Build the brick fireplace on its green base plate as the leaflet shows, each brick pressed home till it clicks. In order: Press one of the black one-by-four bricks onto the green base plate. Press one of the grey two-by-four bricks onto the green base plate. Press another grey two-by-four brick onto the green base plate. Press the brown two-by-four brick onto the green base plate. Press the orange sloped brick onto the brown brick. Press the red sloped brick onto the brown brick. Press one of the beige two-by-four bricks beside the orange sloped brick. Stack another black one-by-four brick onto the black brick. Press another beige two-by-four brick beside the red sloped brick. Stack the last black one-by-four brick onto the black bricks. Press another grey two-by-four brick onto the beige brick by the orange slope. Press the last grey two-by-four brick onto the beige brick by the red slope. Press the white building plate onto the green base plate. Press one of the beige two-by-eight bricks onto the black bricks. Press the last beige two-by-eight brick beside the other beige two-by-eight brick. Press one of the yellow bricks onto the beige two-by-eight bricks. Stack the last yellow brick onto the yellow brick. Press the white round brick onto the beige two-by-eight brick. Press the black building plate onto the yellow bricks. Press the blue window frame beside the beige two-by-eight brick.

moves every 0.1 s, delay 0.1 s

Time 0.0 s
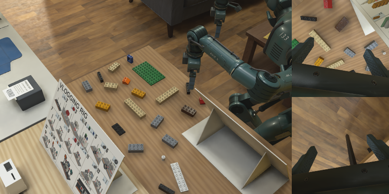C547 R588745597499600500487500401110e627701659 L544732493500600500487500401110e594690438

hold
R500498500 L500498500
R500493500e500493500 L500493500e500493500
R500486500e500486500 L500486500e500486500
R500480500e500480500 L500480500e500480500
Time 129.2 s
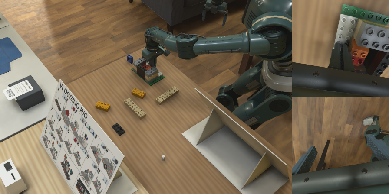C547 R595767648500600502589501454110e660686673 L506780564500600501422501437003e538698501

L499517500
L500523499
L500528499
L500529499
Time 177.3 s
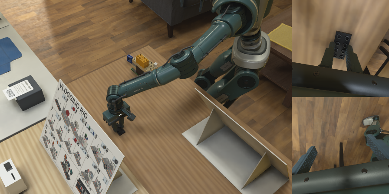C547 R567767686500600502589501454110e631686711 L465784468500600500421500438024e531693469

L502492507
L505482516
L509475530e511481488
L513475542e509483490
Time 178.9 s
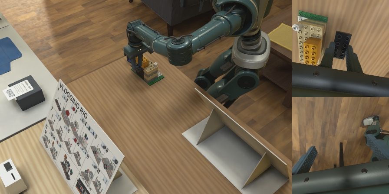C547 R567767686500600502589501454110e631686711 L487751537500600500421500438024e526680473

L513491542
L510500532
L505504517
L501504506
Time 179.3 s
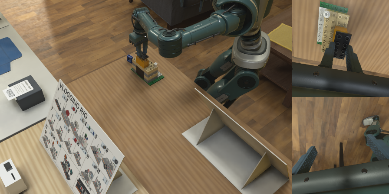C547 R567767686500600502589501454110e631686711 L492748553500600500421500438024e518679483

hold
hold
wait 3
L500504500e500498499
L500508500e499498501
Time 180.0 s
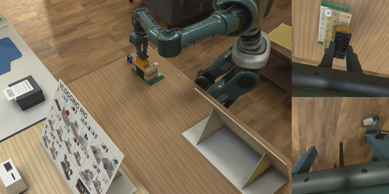C547 R567767686500600502589501454110e631686711 L492749554500600500421500438024e518680484

L500509500e499501502
L500508500
L500508500
L500510500
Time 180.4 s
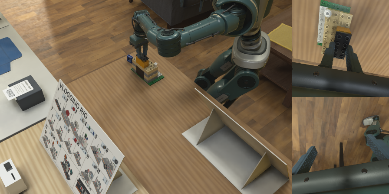C547 R567767686500600502589501454110e631686711 L492752554500600500421500438024e517680485

L500514499
L500520499
L500518499
hold
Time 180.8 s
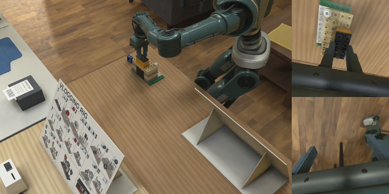C547 R567767686500600502589501454110e631686711 L492754554499600501421500438024e517681485

hold
hold
L500509499
L500502499
L500500500
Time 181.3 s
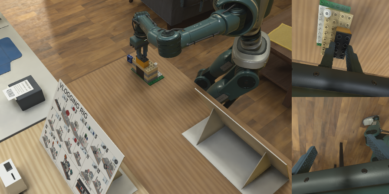C547 R567767686500600502589501454110e631686711 L492754554499600500421500438024e517681485

L500500500500500500510
L500500500500500500505
hold
hold
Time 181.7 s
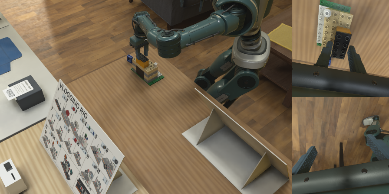C547 R567767686500600502589501454110e631686711 L492754554500600500421500438034e517681484

hold
hold
hold
L500500500
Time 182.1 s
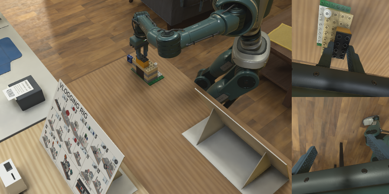C547 R567767686500600502589501454110e631686711 L492754554500600500421500438029e517681484

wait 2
L500498500
L498490503
L495484509500499500500
L486487522500498500500
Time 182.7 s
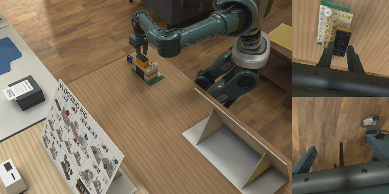C547 R567767686500600502589501454110e631686711 L492751554500600501421500438029e517681485

L479496534500497500503
L474505542500496500500e480502544
L473514544500495500500e482507549
L475525541500495500500e486512548
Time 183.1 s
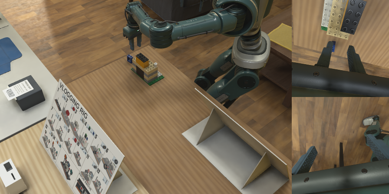C547 R567767686500600502589501454110e631686711 L483750569500600500425500434032e511680497

L479535533500495500500
L486541521500496501500
L493538510500497501500
L498528503
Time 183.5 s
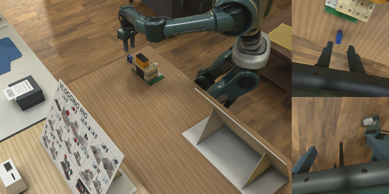C547 R567767686500600502589501454110e631686711 L475764582501600500429500430032e507687516

L499515501
hold
L500502499
hold
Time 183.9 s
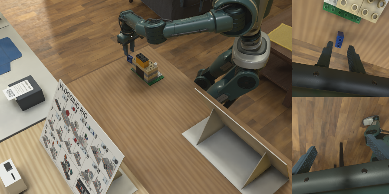C547 R567767686500600502589501454110e631686711 L475770582500600500430500429032e507692518

hold
L501510501
L502520502
L502526501500501500500
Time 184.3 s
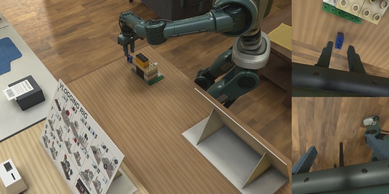C547 R567767686500600502589501454110e631686711 L475773582500600500430500429032e507693518

L500526500
L500519500
L500510500e501502503
hold
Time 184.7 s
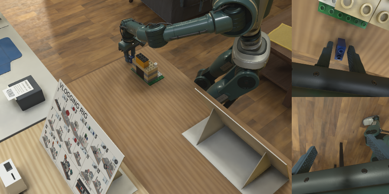C547 R567767686500600502589501454110e631686711 L475782582500600500429500430032e508698521

hold
hold
L500500500500500500475
L500500500
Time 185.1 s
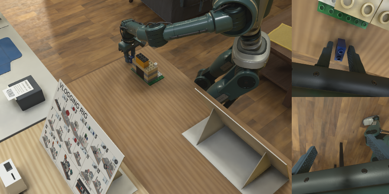C547 R567767686500600502589501454110e631686711 L475783582500600500429500430032e508698521

hold
hold
hold
hold
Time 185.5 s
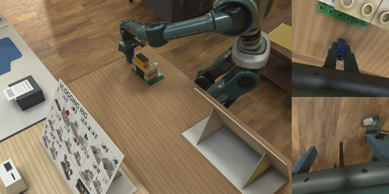C547 R567767686500600502589501454110e631686711 L475783582500600500429500430015e508698521

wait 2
L501486500500501500500
L503469498
L507453494500503500500
L515448488500505499500e499471474
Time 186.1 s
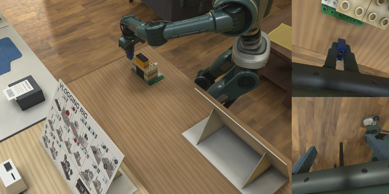C547 R567767686500600502589501454110e631686711 L476774582500600500428500430015e508695519

L526453480500506499500e503472465
L535464474500506500500e507477461
L533482475500504500500
L525496481500502499500
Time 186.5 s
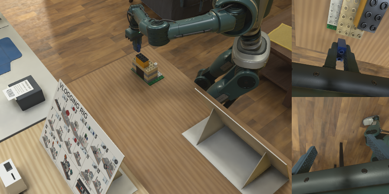C547 R567767686500600501589500454110e631686711 L488756573499600501422500437015e509684505

L513503490
L505504496
hold
L500501500
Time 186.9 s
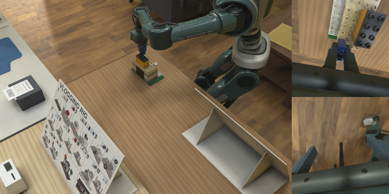C547 R567767686500600502589501454110e631686711 L493757569500600501422501438015e511683498

hold
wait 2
L500504500499501500500
L501508499
L501510499
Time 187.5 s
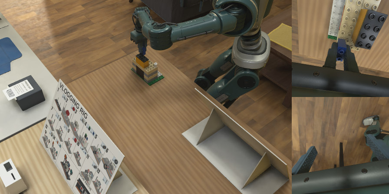C547 R567767686500600502589501454110e631686711 L493758569500600500421500438015e511683498

L500508500
L500508500
L500509500
L500509500
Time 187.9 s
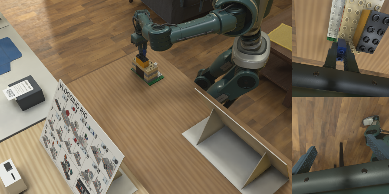C547 R567767686500600502589501454110e631686711 L493761569500600500421500438015e511685499

L500508500
hold
hold
L500505499
L500502499
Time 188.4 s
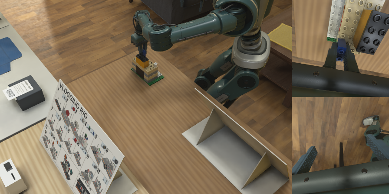C547 R567767686500600502589501454110e631686711 L493762569500600500421500438015e511685499

L500501500
L500501500500500500510
L500501500500500500507
hold
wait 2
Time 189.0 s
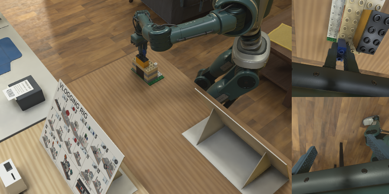C547 R567767686500600502589501454110e631686711 L493762569500600500421500438015e511686499

hold
L500500500
L500499500
L500496500
L500483500
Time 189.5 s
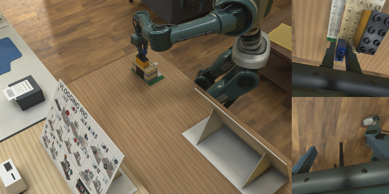C547 R567767686500600502589501454110e631686711 L493762569500600500421500438022e511686499

L498469502
L491466508e497483506
L482474517e493486518
L470494528e490497533
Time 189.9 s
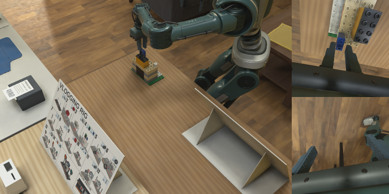C547 R567767686500600502589501454110e631686711 L491752570500600500421500438022e510681499

L462514535500500500540
L461531536500500500540
L466539532501500500540
L477539522501500500540
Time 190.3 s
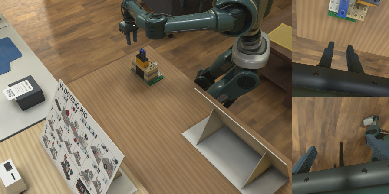C547 R567767686500600502589501454110e631686711 L477755584500600500421500438032e506684516

L488533511500500501540
L495519504500500501540
L498507501500500501540
L499501500500500501540
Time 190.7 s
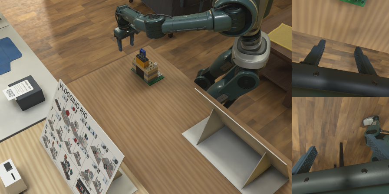C547 R567767686500600502589501454110e631686711 L471768590501600500421501438068e507692528

L501501500500500501533
hold
L500500499
hold
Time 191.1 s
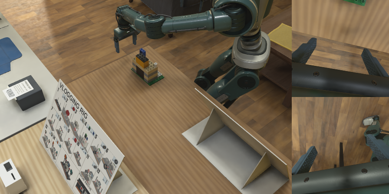C547 R567767686500600502589501454110e631686711 L471768590500600500421500438104e507692527

hold
hold
hold
hold
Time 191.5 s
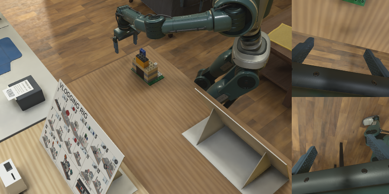C547 R567767686500600502589501454110e631686711 L471768590500600500421500438110e507692527

hold
hold
hold
hold
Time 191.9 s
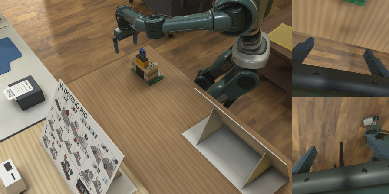C547 R567767686500600502589501454110e631686711 L471768590500600500421500438110e507692527

done
